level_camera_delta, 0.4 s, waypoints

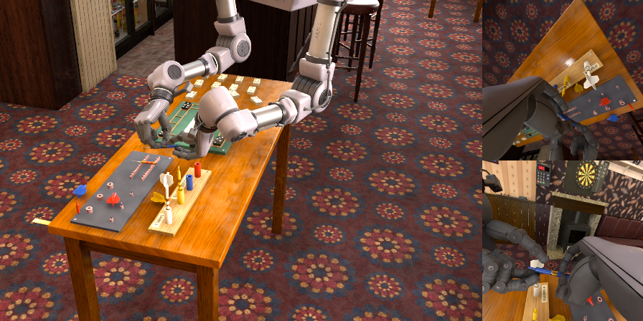R -204 751 1276, 23 88 -42, -66 -18 -73, 0, tips 15 37 108, 22 54 110, 5 44 69, -11 41 62, -27 38 56. L -159 731 1257, -83 36 42, -46 -88 -15, 18, tips 15 -30 125, 22 -63 125, 5 -63 126, -11 -41 66, -27 -38 59. Base. Camera 940, 1 52 85, 100 -2 0

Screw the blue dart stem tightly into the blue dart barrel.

R500500500500500500500t502505498i500495497m500500499r500500499l500500500 L500504501585473465501t500500500i500500501m500500500r500500500l500500499 B500500500
